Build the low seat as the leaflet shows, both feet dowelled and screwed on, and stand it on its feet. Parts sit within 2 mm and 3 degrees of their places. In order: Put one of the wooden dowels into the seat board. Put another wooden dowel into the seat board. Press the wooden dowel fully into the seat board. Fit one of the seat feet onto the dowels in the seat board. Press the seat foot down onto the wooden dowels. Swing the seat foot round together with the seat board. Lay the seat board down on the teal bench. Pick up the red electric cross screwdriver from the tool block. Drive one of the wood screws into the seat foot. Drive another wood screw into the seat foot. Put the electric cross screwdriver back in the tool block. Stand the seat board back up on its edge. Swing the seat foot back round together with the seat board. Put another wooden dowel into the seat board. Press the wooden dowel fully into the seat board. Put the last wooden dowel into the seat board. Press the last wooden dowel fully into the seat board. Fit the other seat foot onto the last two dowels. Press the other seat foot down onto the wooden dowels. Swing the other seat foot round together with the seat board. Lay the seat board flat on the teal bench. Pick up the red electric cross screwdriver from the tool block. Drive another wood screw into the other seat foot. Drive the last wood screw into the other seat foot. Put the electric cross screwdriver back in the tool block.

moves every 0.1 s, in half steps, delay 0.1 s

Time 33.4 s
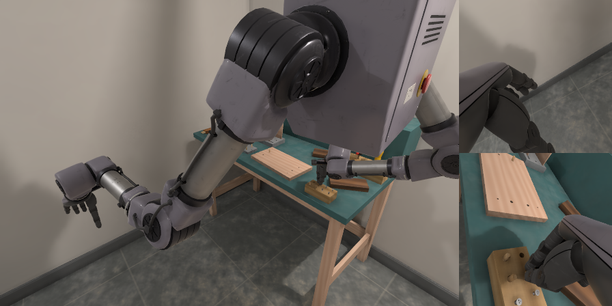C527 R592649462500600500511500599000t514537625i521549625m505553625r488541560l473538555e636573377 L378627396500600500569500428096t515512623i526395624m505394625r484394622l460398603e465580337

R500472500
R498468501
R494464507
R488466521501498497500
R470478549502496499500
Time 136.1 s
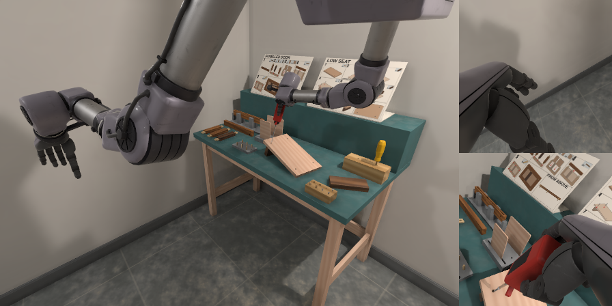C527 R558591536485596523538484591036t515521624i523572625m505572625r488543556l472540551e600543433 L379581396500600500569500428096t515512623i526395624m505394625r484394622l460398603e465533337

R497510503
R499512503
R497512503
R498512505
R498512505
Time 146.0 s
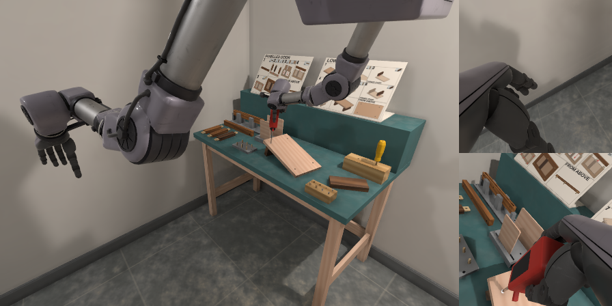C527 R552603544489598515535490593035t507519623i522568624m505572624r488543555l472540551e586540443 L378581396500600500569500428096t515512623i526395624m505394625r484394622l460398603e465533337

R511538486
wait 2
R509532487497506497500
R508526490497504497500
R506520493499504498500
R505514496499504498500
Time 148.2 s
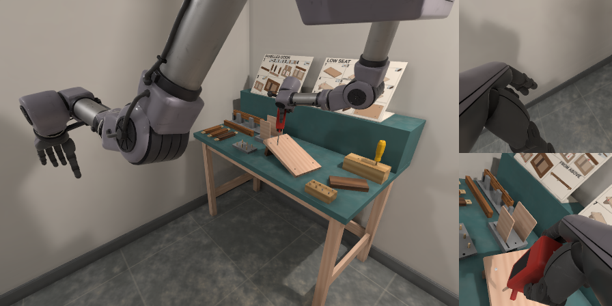C527 R559599530489599513532491594036t509520623i523570625m505572625r488543556l472540551e599543431 L379581396500600500569500428096t515512623i526395624m505394625r484394622l460398603e464533337

R545506396495492498500
R546506393496492500500
R545504398496492500500t504535489
R545504396495492498500
R544506394495492498500
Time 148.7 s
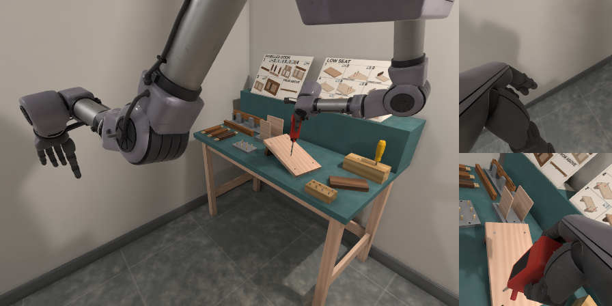C527 R571600500490599508525494597036t508520623i522569625m505572625r488543556l472540551e617543409 L379581396500600500569500428096t515512623i526395624m505394625r484394622l460398603e464533337

R543506397495492498500
R546506393495492498500
R546506393496492500500
R545506396496492500500
R544506399496492500500
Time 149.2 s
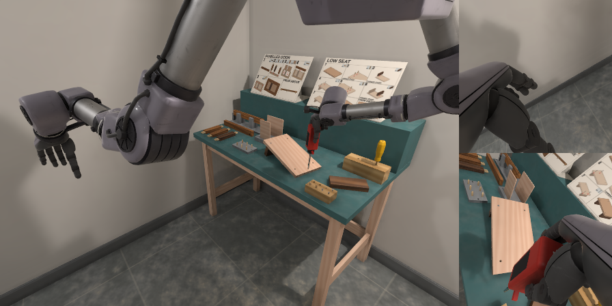C527 R581602475491599504518497598036t507520623i522569625m505572625r488543556l472540551e630534386 L378581396500600500569500428096t515512623i526395624m505394625r484394622l460398603e464533337

R543510401495492498500
R538516414495494498500
R522524448497496499500
R508528479
R500518500
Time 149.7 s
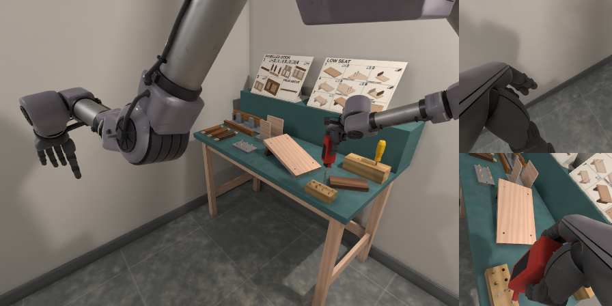C527 R591606453492600501513500599036t507520623i522569625m505572625r488543556l472540551e635523369 L379581396500600500569500428096t515512623i526395624m505394625r484394622l460398603e465533337

hold
hold
hold
R500504500498500501500
R499508498499498503500
R499508498499498503500
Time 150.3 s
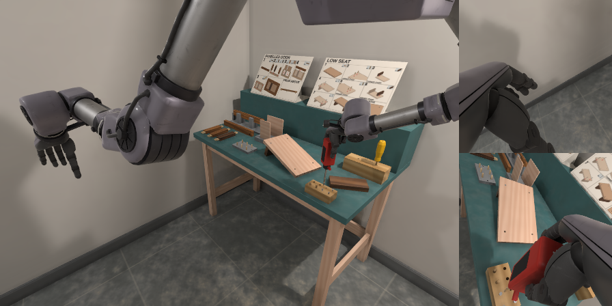C527 R591608453492600500513501599036t507520623i522569625m505572625r488543556l472540551e635523370 L379581396500600500569500428096t515512623i526395624m505394625r484394622l460398603e465533337

R501508497499500503500
R500508500
R500506500
R500504500
R500504500
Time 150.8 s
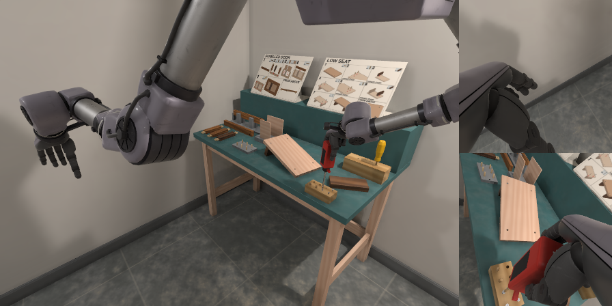C527 R590611452490599500512502599036t507520623i522569625m505572625r488543556l472540551e635524370 L379581396500600500569500428096t515512623i526395624m505394625r484394622l460398603e465533337

R500504500
R500504500
R500506500
R500508500
hold
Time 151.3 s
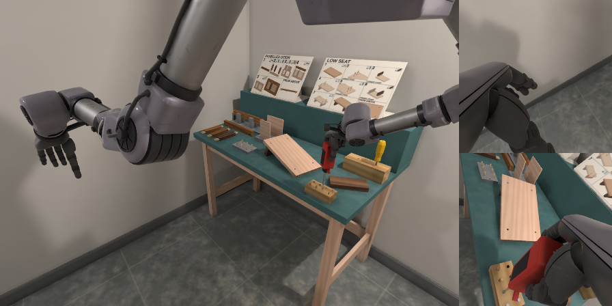C527 R590611452490599500512502599035t507520623i522569625m505572625r488543556l472540551e635524371 L379581396500600500569500428096t515512623i526395624m505394625r484394622l460398603e465533337

hold
hold
hold
R501502497
R501494497
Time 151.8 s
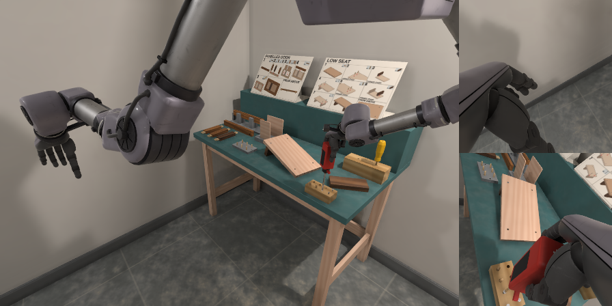C527 R590612452490599500512502599035t507520623i522569625m505572625r488543556l472540551e635524371 L379581396500600500569500428096t515512623i526395624m505394625r484394622l460398603e465533337

R501484497
R500472500
R501464502
R500462500
R500462500
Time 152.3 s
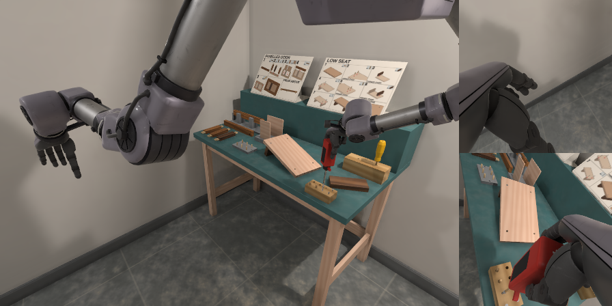C527 R591607452490599499512502599035t507520623i522569625m505572625r488543556l472540551e636523369 L379581396500600500569500428096t515512623i526395624m505394625r484394622l460398603e465533337

R500458500
R500452504
R498448521501502502500
R496450544503506503500
R496464577504512505500
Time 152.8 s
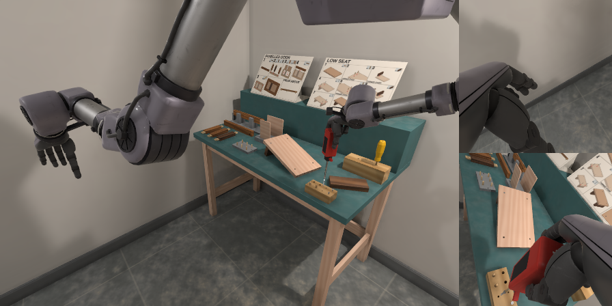C527 R590596453489599500513502599035t507520623i522569625m505572625r488543556l472540551e639519368 L378581396500600500569500428096t515512623i526395624m505394625r484394622l460398603e465533337

R494480602506516504500
R494488615507516506500
R492490612507516506500
R494488615507518506500
R493488613507518506500
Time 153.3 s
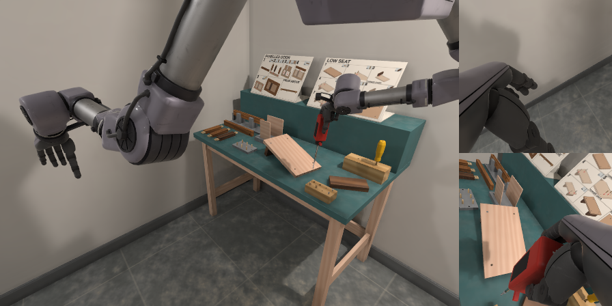C527 R589591478485599506525498597035t507520623i522569625m505572625r488543556l472540551e645526392 L379581396500600500569500428096t515512623i526395624m505394625r484394622l460398603e465533337

R495488613509518505500
R495488613509518505500
R491488614507518506500t506534490m500482493
R492488616507518506500
R494488615509518505500
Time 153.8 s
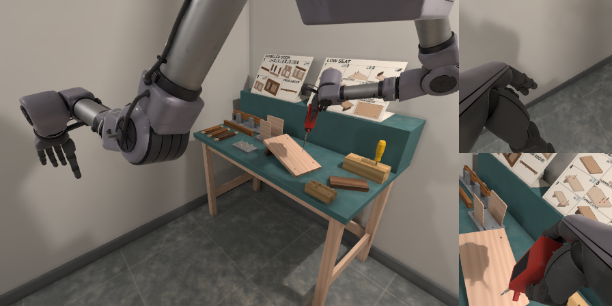C527 R587589504482597514538494592035t507520623i522569625m505572625r488543556l472540551e640531417 L379581396500600500569500428096t515512623i526395624m505394625r484394622l460398603e465533337

R494488615509518505500
R493488613509518505500
R492490612509518505500
R491496605507516506500
R492504592507514506500
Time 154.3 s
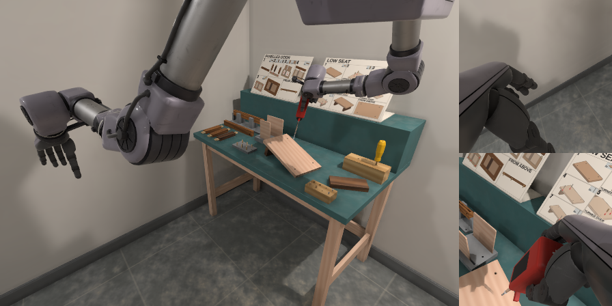C527 R585586537480595524554491583035t506520623i522568625m505572625r488543556l472540551e626534436 L379581396500600500569500428096t515512623i526395624m505394625r484394622l460398603e465533337

R496516559
R498524521
R499520498
Rt508535490i499485496
hold
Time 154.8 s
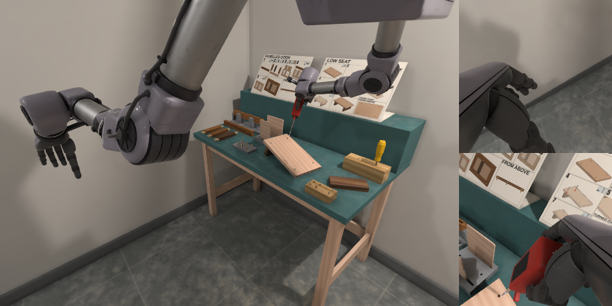C527 R585590550479594528560490580035t506520623i522568625m505572625r488543556l472540551e616535444 L379581396500600500569500428096t515512623i526395624m505394625r484394622l460398603e465533337

R500500500
hold
hold
R500502500
R501506502501500502500
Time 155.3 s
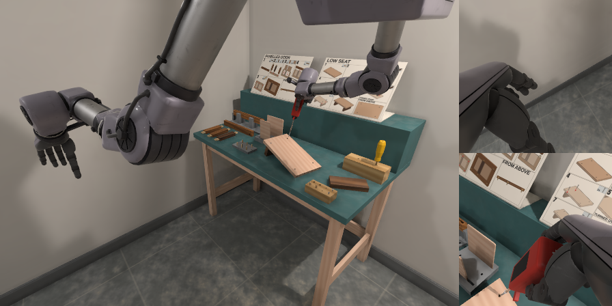C527 R584590550479594528560490580035t507520623i522569625m505572625r488543556l472540551e615535444 L379581396500600500569500428096t515512623i526395624m505394625r484394622l460398603e465533337

R501510502
R501508502502500504500
R499510503
R499512503
R497512503
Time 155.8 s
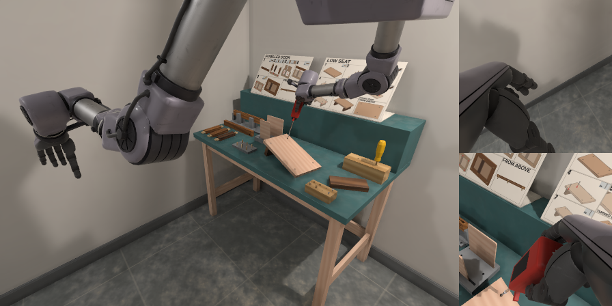C527 R584593550477593529560490579035t507520623i522569625m505572625r488543556l472540551e615536444 L379581396500600500569500428096t515512623i526395624m505394625r484394622l460398603e465533337

R497512503
R498512505
R498512505
R500512504
R499512503
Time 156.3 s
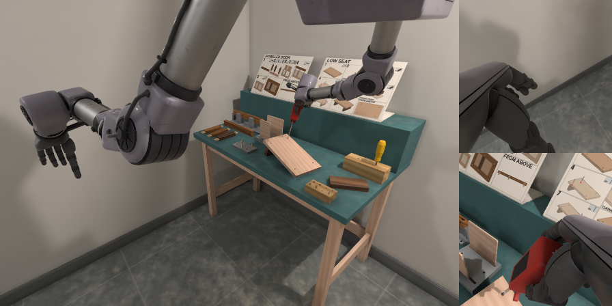C527 R584596551477593529560490580035t507520623i522569625m505572625r488543556l472540551e612536444 L378581396500600500569500428096t515512623i526395624m505394625r484394622l460398603e465533337

R499510503
R499508503
R499510503
R498512501
R497516499
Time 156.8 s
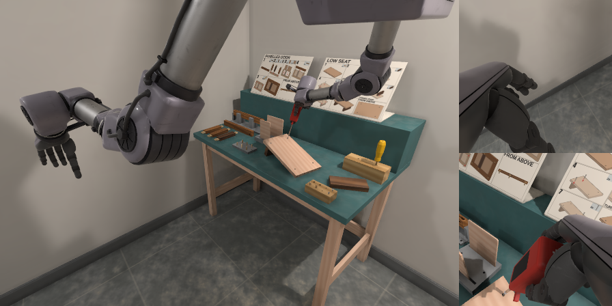C527 R584598552477593529560490580035t506520623i522568625m505572625r488543556l472540551e610536445 L379581396500600500569500428096t515512623i526395624m505394625r484394622l460398603e465533337

R499520498
hold
Rt512536489m500483495
hold
hold
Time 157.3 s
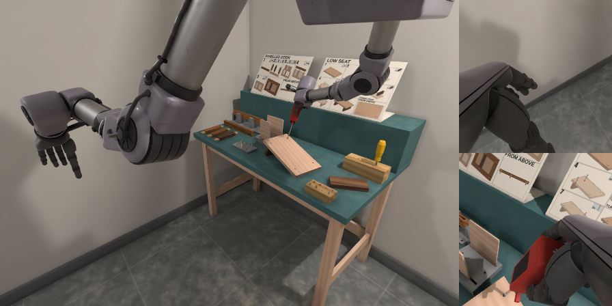C527 R583598553477593529559490580035t506520623i522568625m505572625r488543556l472540551e609536445 L379581396500600500569500428096t515512623i526395624m505394625r484394622l460398603e465533337

hold
hold
R499516498
R497516499
R497518499
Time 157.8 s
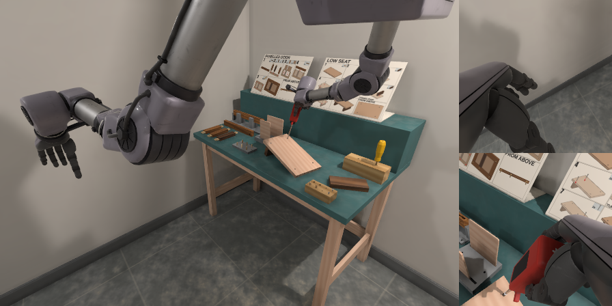C527 R583599553477593529559490580035t507520623i522568625m505572625r488543556l472540551e609536445 L379581396500600500569500428096t515512623i526395624m505394625r484394622l460398603e465533337

R497518499497502499500
hold
R497520499
hold
R499520498
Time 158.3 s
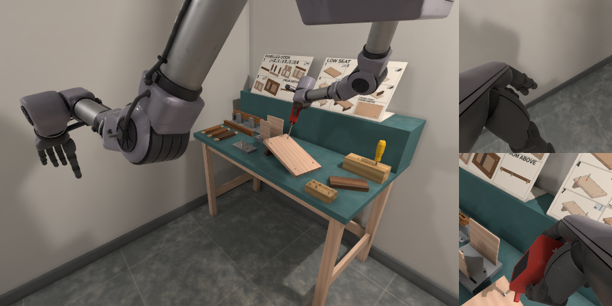C527 R583599554478593528559490580035t507520623i522569625m505572625r488543556l472540551e608536446 L379581396500600500569500428096t515512623i526395624m505394625r484394622l460398603e465533337

R498522496497504499500
hold
R497522497
hold
R498522496498502501500
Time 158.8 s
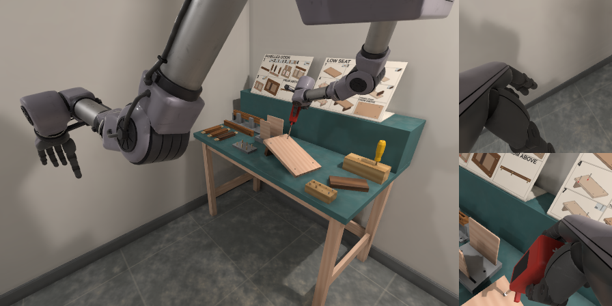C527 R583599554478594527559491580035t506520623i522568625m505572625r488543556l472540551e607536447 L379581396500600500569500428096t515512623i526395624m505394625r484394622l460398603e465533337

R498524496497502499500
R499524498
R498524496
R499526494498504501500
R499526494
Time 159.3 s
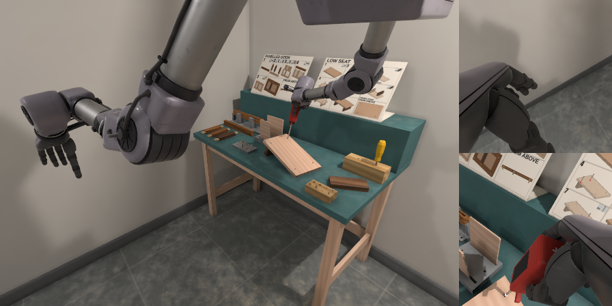C527 R582600555479594526559491581035t506520623i522568625m505572625r488543556l472540551e605536448 L379581396500600500569500428096t515512623i526395624m505394625r484394622l460398603e465533337

R498526496497504499500
hold
R499526494
R499528494
R499528494498504501500
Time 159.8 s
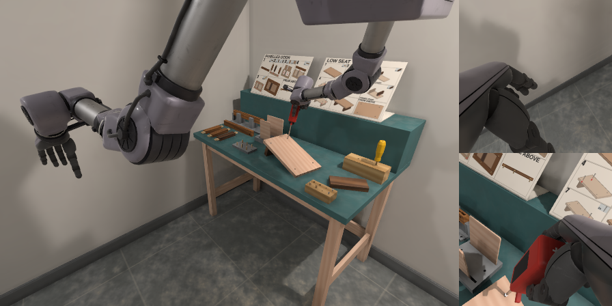C527 R582600556479595525559492580035t506520623i522568625m505573625r488543556l472540551e604536449 L379581396500600500569500428096t515512623i526395624m505394625r484394622l460398603e465533337

hold
R500528491497504499500
R499528494
R499528494
R498530492
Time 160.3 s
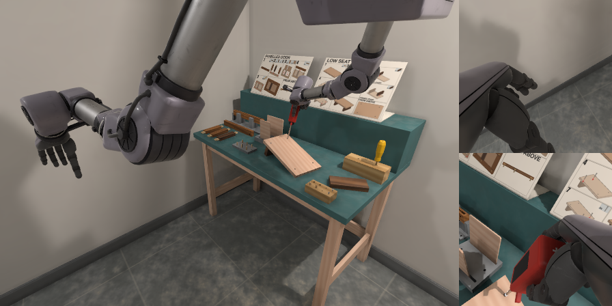C527 R582600556480595524559492581035t505520623i522568625m505573625r488543556l472540551e603536449 L379581396500600500569500428096t515512623i526395624m505394625r484394622l460398603e465533337

R500530491
R498530492497504499500
hold
R498530492
R500532491
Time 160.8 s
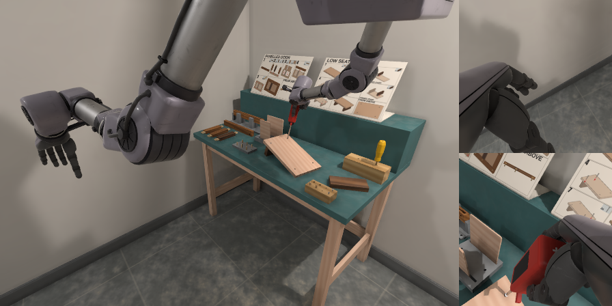C527 R581601557480595524558492581035t505520623i522568625m505573625r488543556l472540551e602535450 L379581396500600500569500428096t515512623i526395624m505394625r484394622l460398603e465533337

R500532491497506499500
R500532491
hold
R502532490
hold
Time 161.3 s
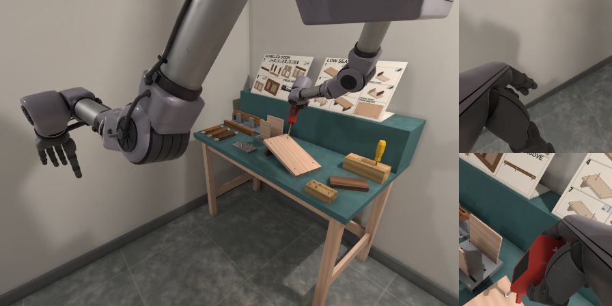C527 R581601557480595523559493581035t505520623i522568625m505573625r488543556l472540551e601535451 L379581396500600500569500428096t515512623i526395624m505394625r484394622l460398603e465533337

R500532491497504499500
R499534489
R499534489497506499500
R501534488
R501534488
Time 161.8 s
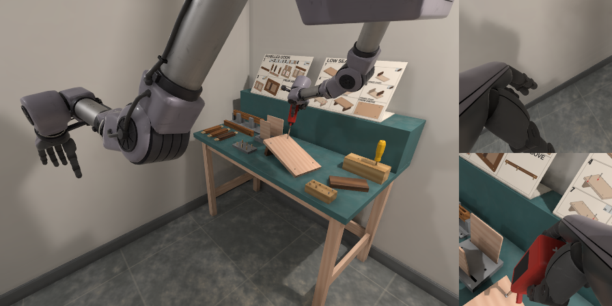C527 R581601558481596522558493581035t505520623i522568625m505573625r488543556l472540551e600535452 L379581396500600500569500428096t515512623i526395624m505394625r484394622l460398603e465533337

R501536488497506499500
hold
R501536488
hold
R501536488497506499500
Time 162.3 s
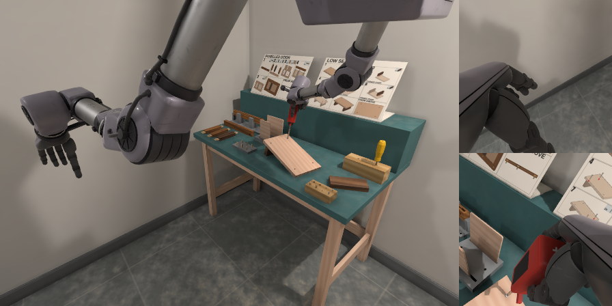C527 R581602558481596522559493581035t504520623i522568625m505573625r488543556l472540551e599534452 L379581396500600500569500428096t515512623i526395624m505394625r484394622l460398603e465533337

hold
R500536487497506499500
hold
R504536485
hold
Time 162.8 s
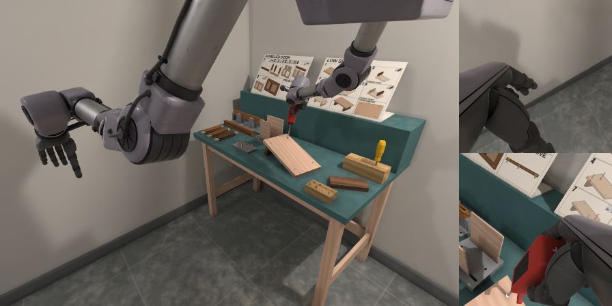C527 R580602559481596521559494581035t504520623i522568625m505573625r488543556l472540551e598534453 L379581396500600500569500428096t515512623i526395624m505394625r484394622l460398603e465533337

hold
hold
hold
hold
hold
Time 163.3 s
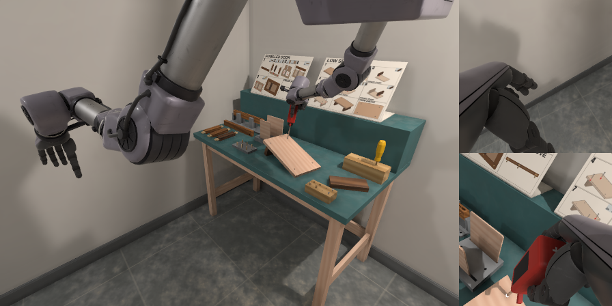C527 R580602559481596521559494581035t504520623i522568625m505573625r488543556l472540551e598534453 L379581396500600500569500428096t515512623i526395624m505394625r484394622l460398603e465533337

hold
hold
hold
hold
hold
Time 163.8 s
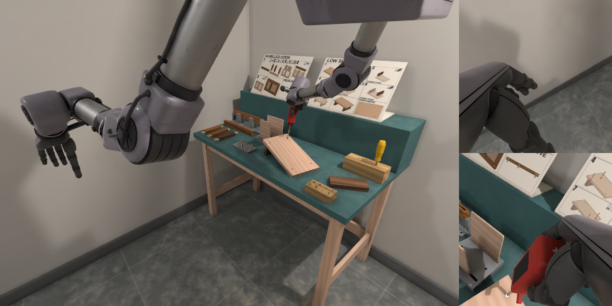C527 R580603559481596521559494581035t504520623i522568625m505573625r488543556l472540551e598534453 L379581396500600500569500428096t515512623i526395624m505394625r484394622l460398603e465533337

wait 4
R503532488
R503534488
hold
R502536486
hold
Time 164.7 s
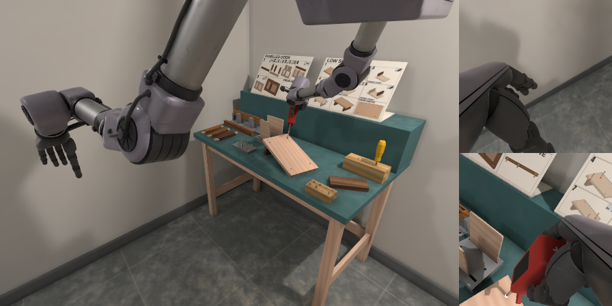C527 R581603559481596521559494581035t505520623i522568625m505572625r488543556l472540551e598534453 L379581397500600500569500428096t515512623i526395624m505394625r484394622l460398603e465533337

R501538484
hold
hold
hold
hold
